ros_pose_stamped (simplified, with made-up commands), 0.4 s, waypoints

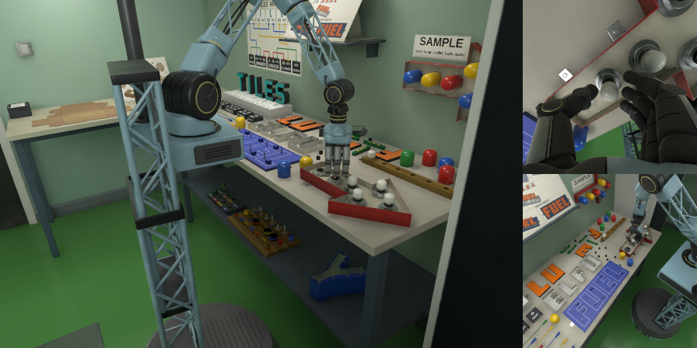R 553 -44 83, 0 0 -100, -53 -85 0, 41, tips 0 -33 176, 30 31 178, 0 31 178, -30 31 178. Camera -162 -1074 630, 34 84 -42, 92 -39 -4
pose: {position: {x: 0.5534, y: -0.0443, z: 0.0830}, orientation: {x: 0.961, y: -0.277, z: 0.002, w: 0.001}}
gripper: {position: 0.0411}
thumb: {thumb_x: 0.0000, thumb_y: -0.0331, thumb_z: 0.1757}
index: {index_x: 0.0303, index_y: 0.0306, index_z: 0.1779}
middle: {middle_x: 0.0000, middle_y: 0.0313, middle_z: 0.1782}
ring: {ring_x: -0.0303, ring_y: 0.0314, ring_z: 0.1784}

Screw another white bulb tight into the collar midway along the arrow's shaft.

pose: {position: {x: 0.5537, y: -0.0439, z: 0.0825}, orientation: {x: 0.994, y: 0.107, z: -0.001, w: 0.003}}
gripper: {position: 0.0417}
thumb: {thumb_x: 0.0000, thumb_y: -0.0332, thumb_z: 0.1754}
index: {index_x: 0.0303, index_y: 0.0310, index_z: 0.1780}
middle: {middle_x: 0.0000, middle_y: 0.0314, middle_z: 0.1781}
ring: {ring_x: -0.0303, ring_y: 0.0312, ring_z: 0.1785}
